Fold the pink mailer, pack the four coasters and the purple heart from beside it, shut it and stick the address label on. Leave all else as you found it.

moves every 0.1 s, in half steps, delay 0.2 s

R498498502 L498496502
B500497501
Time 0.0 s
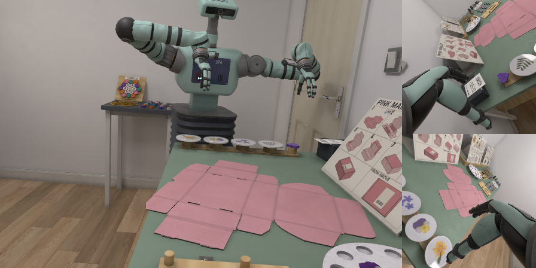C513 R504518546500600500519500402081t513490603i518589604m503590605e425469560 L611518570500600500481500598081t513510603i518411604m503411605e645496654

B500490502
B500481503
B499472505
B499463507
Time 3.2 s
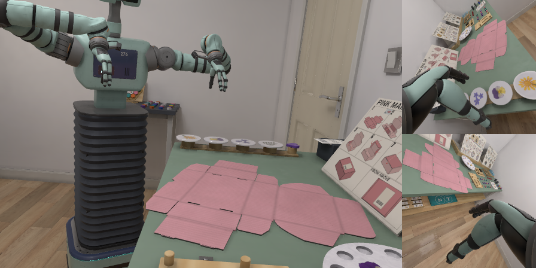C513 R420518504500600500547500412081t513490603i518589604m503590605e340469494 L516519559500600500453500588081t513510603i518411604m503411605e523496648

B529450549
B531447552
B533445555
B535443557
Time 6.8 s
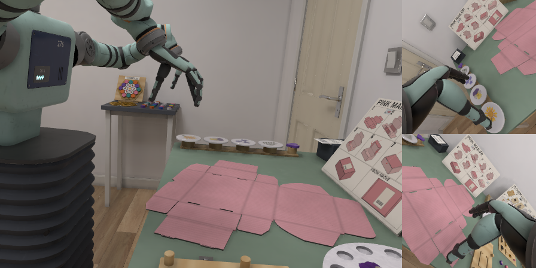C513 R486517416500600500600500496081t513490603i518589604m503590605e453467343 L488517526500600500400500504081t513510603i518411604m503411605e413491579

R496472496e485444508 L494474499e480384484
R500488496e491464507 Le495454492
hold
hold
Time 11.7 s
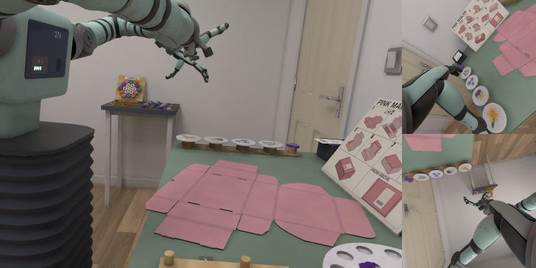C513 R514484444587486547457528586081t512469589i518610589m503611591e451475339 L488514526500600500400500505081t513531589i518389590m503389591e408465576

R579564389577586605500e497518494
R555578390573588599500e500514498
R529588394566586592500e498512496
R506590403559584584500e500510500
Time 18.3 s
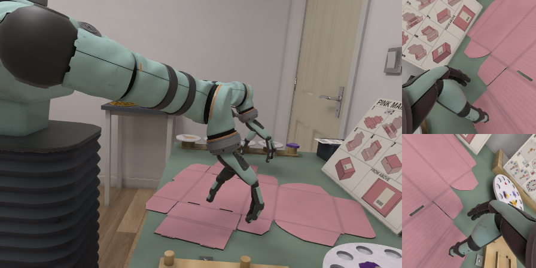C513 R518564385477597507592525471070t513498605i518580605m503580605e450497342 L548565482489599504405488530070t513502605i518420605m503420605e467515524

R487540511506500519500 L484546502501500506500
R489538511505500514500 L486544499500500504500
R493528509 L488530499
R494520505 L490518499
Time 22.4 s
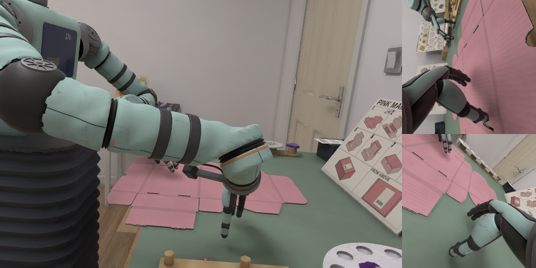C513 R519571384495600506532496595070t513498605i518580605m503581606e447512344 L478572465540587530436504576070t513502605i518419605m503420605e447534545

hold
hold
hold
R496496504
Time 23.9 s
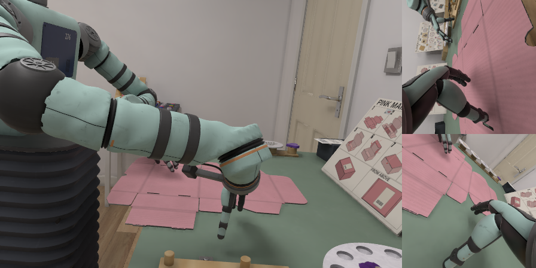C513 R519571384495600506532496595081t514477598i520600599m504605600e447512344 L478572466540587530436503576070t513502605i518419605m503420605e447534545

Ri501507495m500507496
Ri501507495m500506497
Ri501507495m500505497
Ri501506494m500505497
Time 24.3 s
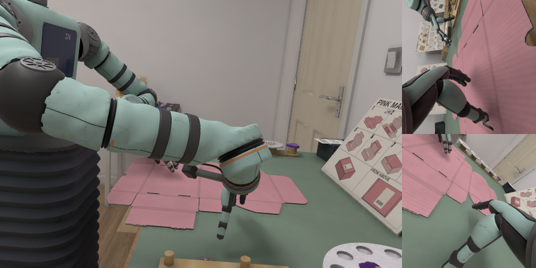C513 R519571384495600506532496595081t515476597i521607595m504620593e447512344 L478572466540587530436503576070t513502605i518419605m503420605e447534545

Ri501506494m500505496
Ri500506494
R498504502i500506494 L500502500500502500500t500506500i500494500m500494500
R496516500500502500500i500506494 L504510500t500510498i500490498m500490499
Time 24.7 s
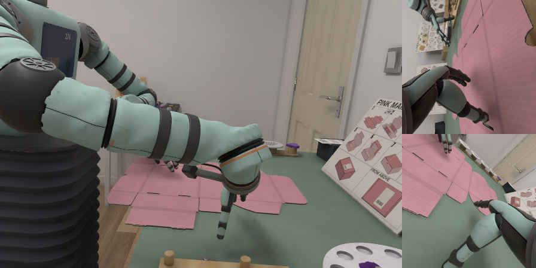C513 R519571384495600506532496595081t515476597i522612591m504626588e447512344 L478572466540587530436503576070t513502605i518419605m503420605e447534545

R496522502i501506494 L504516502500502500500
R499518506i501506494 L502518502
R499510506 L498514502499502492500
Ri500501498 L494506501498500480500e492510501
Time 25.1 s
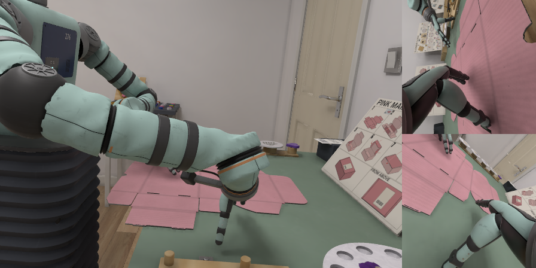C513 R518576385494600506533496594081t515476597i522617586m504626588e447515346 L479575465541586530437503577081t513510603i518412605m503411605e447534545

R498498502 L494504503497500472500
R498498502498502500500 L494504505497500468500t504499500i501496498
R503498526i500502497 L494504505497500474500t505499501i502495498
R509498569498500500500 L496504502499502486500t506498501i502494497
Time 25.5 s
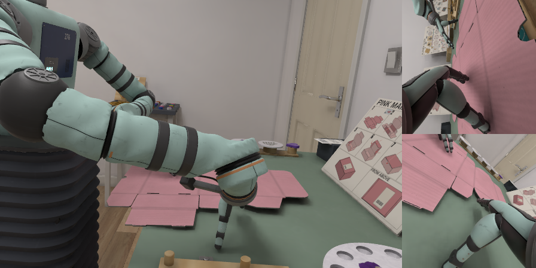C513 R518577385495600506533496594081t515476597i522617585m504626588e447515346 L478576465553579529438513577081t509513602i517413605m503410604e444537545

R514498599496500500500 Lt507498501
R517498609494500501500e541498550 Lt508498501
R511498585496500500500e533496543 L502504504499500508500t508498501i502495497
R502496540 L504504502500500520500t508498501
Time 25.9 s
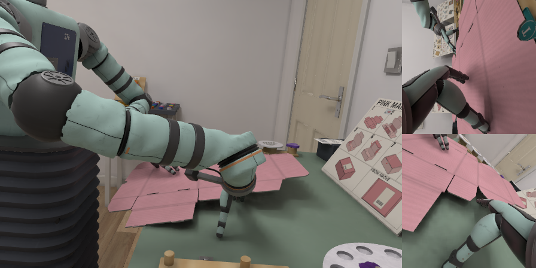C513 R520577401494600504534499594081t515476597i522618585m504626588e453516354 L478576465561574529440519578081t510512602i517411604m503410604e443538545

R497494510500502500500m499501499 L504506500501500528500i504497498
R494494501 L504508500501500532500i505498498
R494492501500504498500m500501500 L506506501504504534500i505498498e530470501
R494492501i501505493 L508502503509512531500i506498498
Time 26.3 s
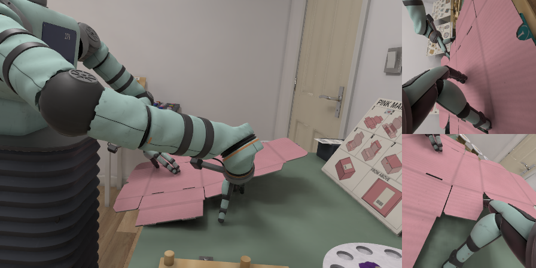C513 R521577409493600502535501594081t515476597i522618585m503626588e455515356 L479576465549582528438510577081t514511603i514409603m503410604e445535545

R494492501502504500500m502501500 L515502506510524533500i507497498m502500501
R492492501500504500500i502505493m503500499 L521504512500538538500t497501500i508497498
R490490503500504498500i502505493m503505493 L526504513494548539500t495501500i508496498
R488488505502506498500 L528506513496552535500i508497497m503498501
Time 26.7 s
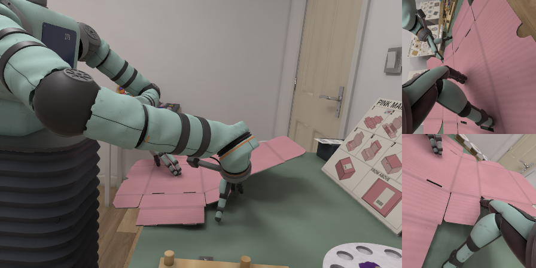C513 R520577409493600502538501592081t515476597i522619584m503627589e453515353 L481575466533591525449496586081t518510603i514408603m502410604e453522550

R488486505502508500500m500506492 L525510511495552529500i507497497m504498501
R488486503500508500500i503505493m498506492 L525512507494550521500t499500500m504497501
R484486504500508498500m496505492 L521514506495538507500i501500500m505496501
R478484504500512498500i504505493m495505492 L509516505493518491500i496503503
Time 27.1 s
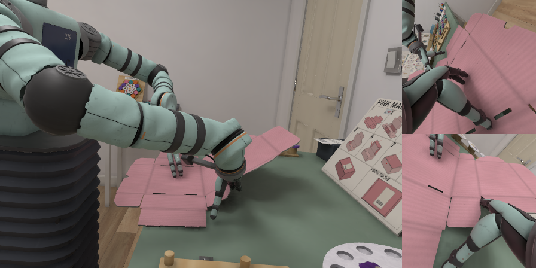C513 R518576409494600502543501590081t515476597i522620583m505629586e452513350 L486575468520598507487495599081t513511603i523405601m502412604e458506554

R473480507500516500500i504505493m495505492 L498514504495506486500i494505504m503495501
R469478509500518500500i505504494m498505493 L496512502m501494501
R461482512506524499500i506504493m502500500 L496512500
R452486517516534500500i507503494m504495507
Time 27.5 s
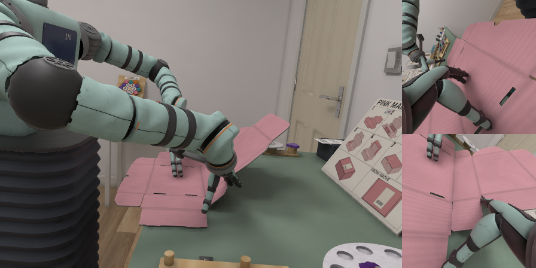C513 R513573410494600501554502584081t515476597i522622580m500633580e449510345 L489576468526596497500503600081t513512603i519407603m505411605e456507557

R450492521528532503500i507501498m503492510 Lm502493499
R460494522539518508500i507496503 Li500502500m502492499
R473496515545502511500i507492508
R482498504548486515500i507489510 Lm502492499
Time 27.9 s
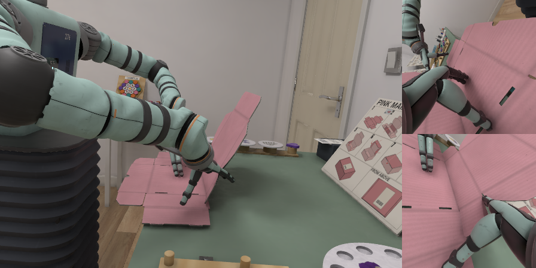C513 R503572414492597522573491568081t515476597i522622580m503628587e441511338 L488576468526596497499503600081t513512603i518409604m503411605e456507557

R493500495542470518500i507492509 Li499502501
R505502487533454523500i506494506 Lm501497500
R508502485523446524500i504500501 Lt502498500i499504502m500501500
R505502487512448519500i499506493e562520578 Lm499503501
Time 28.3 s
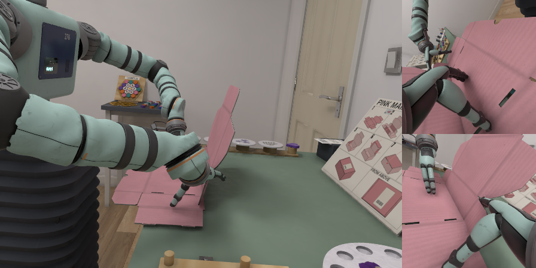C513 R501572413475586545565481574081t515476597i525613589m503627587e439521343 L488576468526597498500502600081t511513602i518408603m505403604e457507556

R499502486501456510500i494506494e547514565 Lt503497501i500505502m499505501
R491500487490466499500i491506494e528502535 Lm499506501
R489500493487472489500i492506493 Lt504496502i500505502m499507501
R492500503490472483500i497505493 Li499506502m499507501
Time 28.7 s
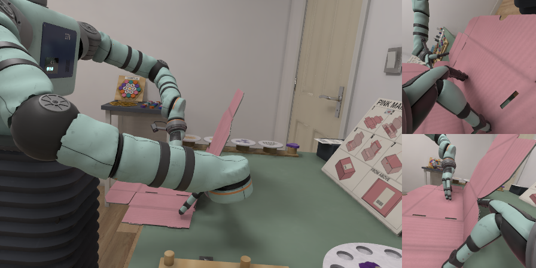C513 R501573410451579537538481591081t515476597i521617586m503627587e449524355 L488576468526597499500501600081t511513602i518408603m505403604e457507556

R497498506494476485500i506505494 Lm499507501
R499498506497486492500i514504494 Lt505495502
Ri514504494 Li499506502m500505501
Ri514504494
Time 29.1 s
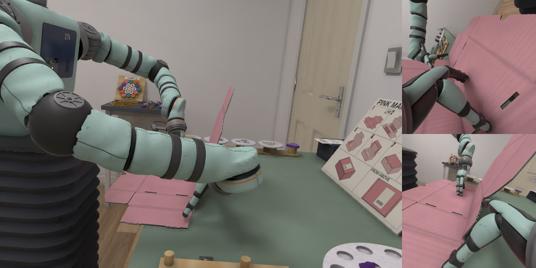C513 R500573409453585524520484597081t515476597i515622580m503627587e451523357 L488576468526597498500502600081t511513602i518409603m503408604e457507556

Ri514503493 Lt506494502i499507502
Ri514502494
Ri510501497
Ri504499500 Lm500504501
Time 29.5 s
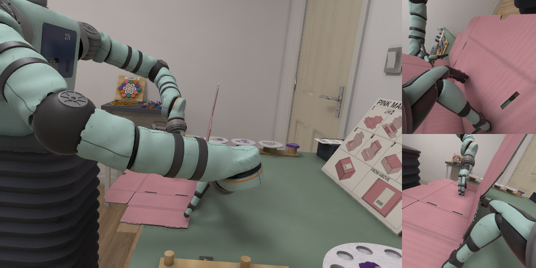C513 R500573409453585523519484597081t515475597i528625575m503627587e451522357 L488576468526597498500502600081t512513602i518409603m503409604e457506556

Ri496497504 Lt506494502
R489488507502496502500i489492511 Li500507503m500504502
R475476515505494508500i485488514 Lt506493503
R468462521513494511500i488488512
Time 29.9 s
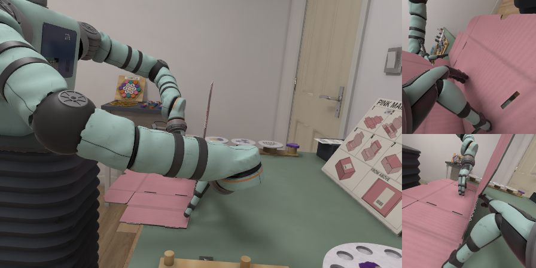C513 R500573410453585523519484597081t514475597i526624576m503627587e451522357 L488576468526597498500502600081t512513602i517409603m503410604e457506556

R469450529528498513500i496486513e484522498 Lm500503501
R478452542541500508500i509491508e476550521 Lt506493502
R488468558550500499500i513499502e477568549
R499482548541496488500i513507494e488554556
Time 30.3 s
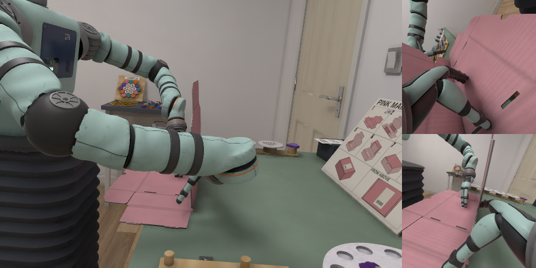C513 R494564415446577535519471594081t514475597i510611590m503627587e448527357 L488576468526597498500502600081t513512603i517411604m504410605e457506556

R512488523520490478500i514509491e508520541
R523488512505488467500i515509489 Li500505501
R530488513500490458500i512510486 Li501504501
R532492521504496457500t500497498i504510486
